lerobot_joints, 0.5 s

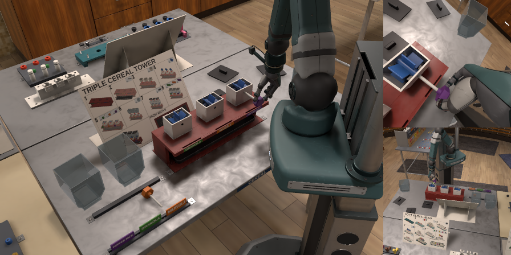R joints 76 26 136 13 62, 191 -340 970, 45 36 -82, -59 -56 -58, 19, tips 15 23 124, 16 69 125, 6 45 63. Torso joints 763. Base. Camera 245 783 1811, 14 -74 -66, -99 -15 -4
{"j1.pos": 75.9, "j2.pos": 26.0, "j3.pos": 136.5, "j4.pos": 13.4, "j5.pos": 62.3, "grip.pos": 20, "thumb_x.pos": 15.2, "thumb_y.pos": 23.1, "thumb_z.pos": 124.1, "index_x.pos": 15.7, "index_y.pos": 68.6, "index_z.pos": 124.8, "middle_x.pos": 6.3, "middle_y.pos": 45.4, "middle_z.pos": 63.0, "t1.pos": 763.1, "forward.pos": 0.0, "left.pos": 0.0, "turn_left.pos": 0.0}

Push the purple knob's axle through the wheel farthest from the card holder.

{"j1.pos": 74.3, "j2.pos": 27.2, "j3.pos": 133.5, "j4.pos": 15.1, "j5.pos": 63.8, "grip.pos": 4, "thumb_x.pos": 17.1, "thumb_y.pos": 41.1, "thumb_z.pos": 120.0, "index_x.pos": 17.8, "index_y.pos": 51.6, "index_z.pos": 119.8, "middle_x.pos": 6.3, "middle_y.pos": 45.5, "middle_z.pos": 63.0, "t1.pos": 763.1, "forward.pos": 0.0, "left.pos": 0.0, "turn_left.pos": 0.0}
